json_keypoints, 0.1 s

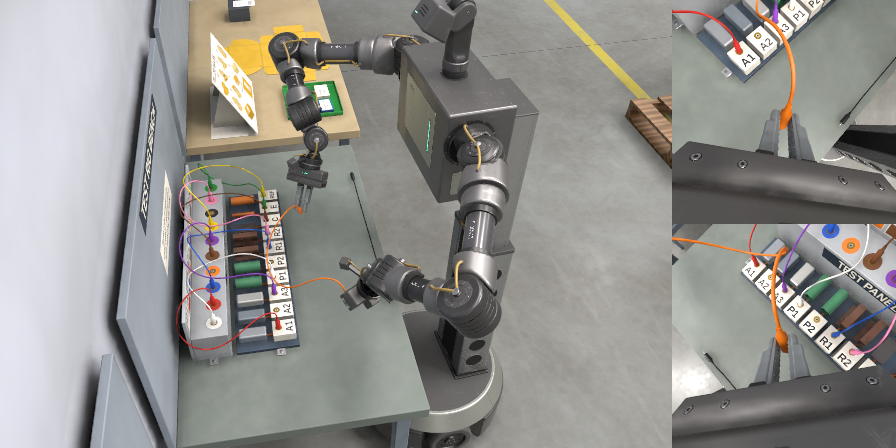R 448 -89 247, 33 43 -84, 79 -61 0, 12. L 385 256 201, 25 -47 -84, -88 -48 0, 12. Base. Camera 655 1317 1494, -16 -71 -68, -97 23 -2
{"right": {"points": [408.2, -139.8, 348.2, 435.6, -78.8, 247.2, 460.9, -98.6, 247.2]}, "left": {"points": [354.5, 312.3, 302.5, 370.8, 248.0, 201.2, 399.1, 263.4, 201.1]}, "base": [0.0, 0.0, 0.000]}

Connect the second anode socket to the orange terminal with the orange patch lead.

{"right": {"points": [439.7, -136.5, 344.9, 490.2, -70.9, 257.4, 504.5, -85.2, 257.3]}, "left": {"points": [367.8, 291.1, 294.5, 406.4, 218.3, 206.7, 422.9, 229.7, 206.8]}}
